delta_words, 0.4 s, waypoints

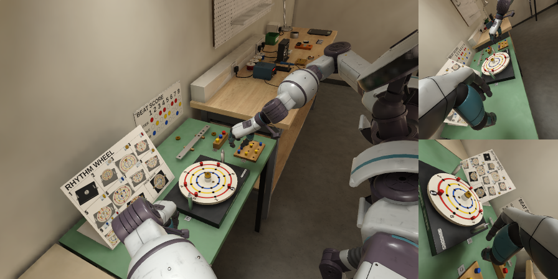R 107 790 1020, -13 93 34, -99 -10 -10, 11, tips 21 35 154, 23 80 155, 9 54 93. L -146 708 482, -1 100 1, -5 1 -100, 42, tips 22 -27 153, 34 -89 154, 9 -89 154. Base. Camera 923, -2 60 80, 100 4 0

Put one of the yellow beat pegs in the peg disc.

R right 43 down 54 away 56 tipnear 1 ccw 3 open 1t500500500i500500500m500500500 L right 0 tipaway 0t500500500i500500500m500499500 B500500500
